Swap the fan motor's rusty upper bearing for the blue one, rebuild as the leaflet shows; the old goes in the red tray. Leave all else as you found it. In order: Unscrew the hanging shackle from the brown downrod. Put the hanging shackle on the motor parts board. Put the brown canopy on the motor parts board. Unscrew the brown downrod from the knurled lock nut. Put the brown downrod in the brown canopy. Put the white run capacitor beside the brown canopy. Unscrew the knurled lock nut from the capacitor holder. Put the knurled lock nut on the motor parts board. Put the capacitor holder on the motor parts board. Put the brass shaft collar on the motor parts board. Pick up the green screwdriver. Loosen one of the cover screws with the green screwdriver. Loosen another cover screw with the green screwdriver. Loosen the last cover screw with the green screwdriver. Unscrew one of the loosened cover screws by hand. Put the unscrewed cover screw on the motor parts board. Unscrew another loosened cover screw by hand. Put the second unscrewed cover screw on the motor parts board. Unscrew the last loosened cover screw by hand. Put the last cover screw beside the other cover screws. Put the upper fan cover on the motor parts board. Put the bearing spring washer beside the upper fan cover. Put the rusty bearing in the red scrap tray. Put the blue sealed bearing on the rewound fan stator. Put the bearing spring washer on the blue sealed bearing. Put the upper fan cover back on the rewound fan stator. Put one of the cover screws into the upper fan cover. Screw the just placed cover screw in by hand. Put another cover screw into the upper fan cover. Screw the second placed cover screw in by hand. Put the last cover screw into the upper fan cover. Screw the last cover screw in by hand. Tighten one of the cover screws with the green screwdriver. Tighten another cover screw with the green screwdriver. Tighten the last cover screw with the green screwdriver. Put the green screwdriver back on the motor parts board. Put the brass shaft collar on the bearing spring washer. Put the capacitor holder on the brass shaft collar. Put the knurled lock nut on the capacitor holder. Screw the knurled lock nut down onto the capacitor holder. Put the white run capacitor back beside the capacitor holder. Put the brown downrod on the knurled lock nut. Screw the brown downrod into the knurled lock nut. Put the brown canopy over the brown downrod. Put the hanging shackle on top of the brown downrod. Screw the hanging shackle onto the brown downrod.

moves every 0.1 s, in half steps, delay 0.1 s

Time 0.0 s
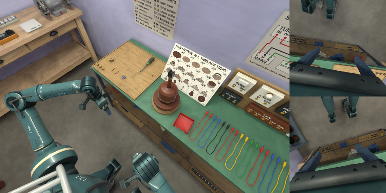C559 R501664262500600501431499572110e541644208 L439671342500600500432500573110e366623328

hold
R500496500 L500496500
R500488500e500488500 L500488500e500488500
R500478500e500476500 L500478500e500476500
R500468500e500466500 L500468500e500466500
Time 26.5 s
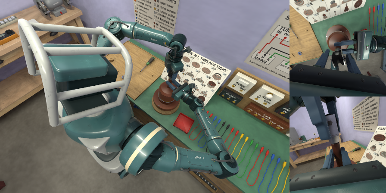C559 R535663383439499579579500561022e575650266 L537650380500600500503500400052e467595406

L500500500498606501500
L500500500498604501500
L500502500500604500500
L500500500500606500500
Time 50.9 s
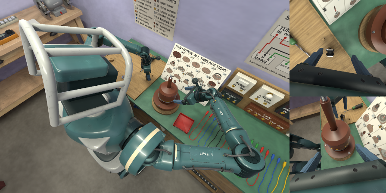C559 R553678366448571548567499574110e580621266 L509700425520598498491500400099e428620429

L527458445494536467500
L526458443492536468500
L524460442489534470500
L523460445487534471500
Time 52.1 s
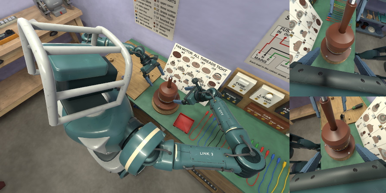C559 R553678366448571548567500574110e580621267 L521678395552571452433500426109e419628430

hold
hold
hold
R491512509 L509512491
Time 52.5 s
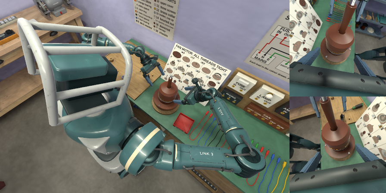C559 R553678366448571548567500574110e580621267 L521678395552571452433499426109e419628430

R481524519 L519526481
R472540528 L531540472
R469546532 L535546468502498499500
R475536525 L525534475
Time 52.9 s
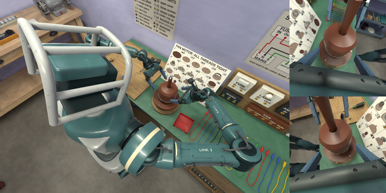C559 R547686371448571548567500574110e580624273 L527685390553571453433500426109e426631429

R484518513 L513518486
R493506504 L504508495
hold
hold
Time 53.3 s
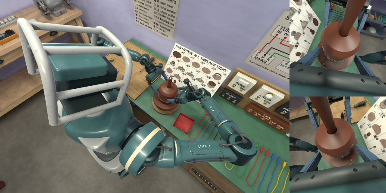C559 R545688373448571548567500574110e580625276 L529688388553571453434500425109e428633429

R500500500500500500496 L500498500500500500496
hold
R500500500500500500496 L500500500500500500496
L500500500
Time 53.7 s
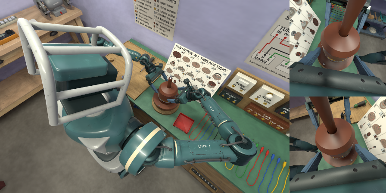C559 R545688373448571548567499574102e580625276 L529688388553571453434500425101e428632429

R500500500500500500496 L500500500500500500496
hold
R500500500500500500496 L500500500500500500496
hold
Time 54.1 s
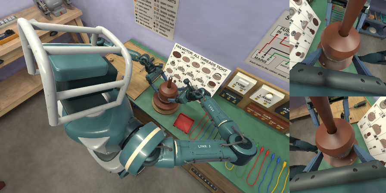C559 R545688373448571548567499574095e580625276 L529688388553571453433500425093e428632429

R500500500500498500496 L501500502500500500496
hold
R498500501501500502496 L502500499500500500496
hold
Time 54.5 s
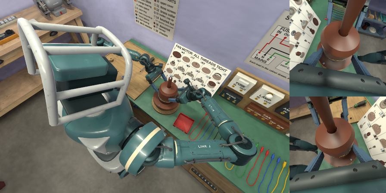C559 R546688372448571548567500574091e580625275 L528688388553571453433500425089e428632429

L503500496
R495500503500500500496 L503500496500500500496
hold
hold
L504500495499500498506
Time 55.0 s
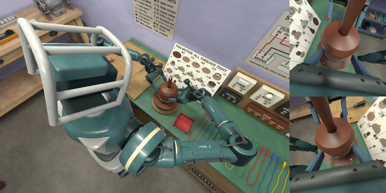C559 R546688372448571548567500574090e580625275 L528688388553571453433500425088e428632429

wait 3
R495490503 L503490496
R495478503 L503478496
R493452504 L503452496
R493430504501498502506 L503430496
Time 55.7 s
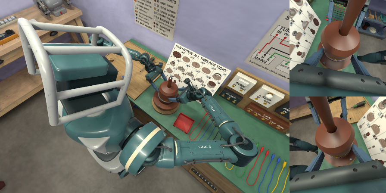C559 R546683372448571548568500574089e580623274 L528683388552571453434500425087e427630429

R494406506 L504406495e497452504
R493396504e496454493 L503394494e498446501
R493386504 L504386495e497450499
R493386504 L504386495e503450496
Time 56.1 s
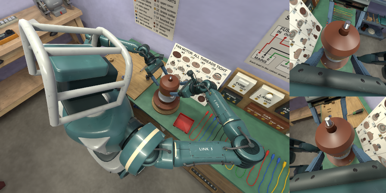C559 R546665372448571548567500574089e580614272 L528665388553571454434500425087e426619429

R494386506 L506388494
R490392507 L503390496
R473410514501500502500 L487410505497504499500
R454434524501504502500 L468434517497506499500
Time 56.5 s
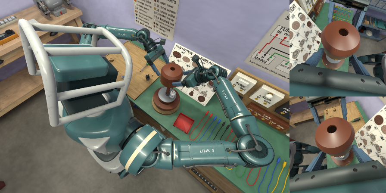C559 R544640373448571548568500574089e578605272 L526639389552571453433500426087e424610428

R429464537501506502500 L446464531499508498500
R412488547503508501500e487462548 L428490540499512498500
R404510549501510502500 L423512543497514499500
R404522549501512502506 L423524543497514499500
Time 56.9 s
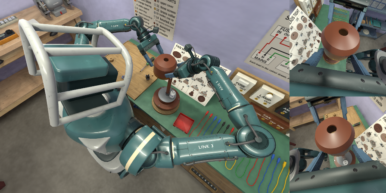C559 R529637381452571551573500569088e575598281 L512636398549571449428500431087e412613429

R407534547503512501500 L427536541499516498500e438522494
R409540546503514501500 L430544539500516500500
R408544544503514501500 L430548539500516500500
R411546545503514501500 L432552538498516501500
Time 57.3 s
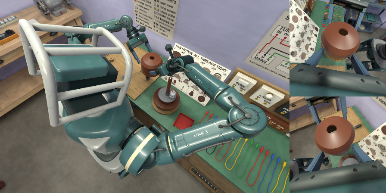C559 R513644388457571555579500561088e569588295 L498643407544571445421501438087e399618427

R419556543503510501500e417434591 L437562536498514501500
R428566538503506501500e397434596 L443574530498510501500
R438582533 L453588523
R448594530503500501500 L459598517500502500500
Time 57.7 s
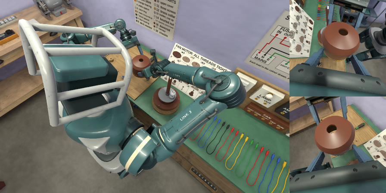C559 R497658396461571558584501555088e548575314 L484656416539570441416500445086e391624425

R456598528e351490604 L465604514
R458598527e393530593 L465606514
R460598528e436560579 L466606513
R464596526504500500500e466576568 L473602512
